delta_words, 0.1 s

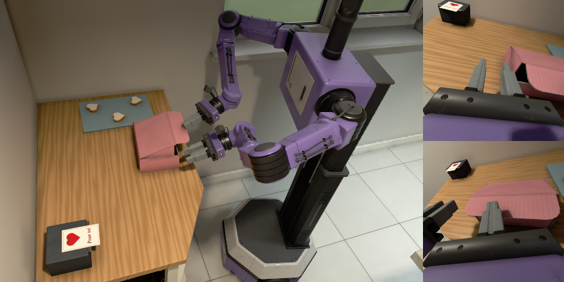R -5 839 971, -79 32 -52, -53 7 85, 0. L 11 857 827, -90 32 -29, -31 -1 95, 30. Base. Camera 971, 7 68 73, 99 -11 0

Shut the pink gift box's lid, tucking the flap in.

R right 5 down 26 away 3 tipaway 0 open 2 L left 21 up 11 near 28 tipaway 6 cw 5 tipright 11 open 8 B500500500
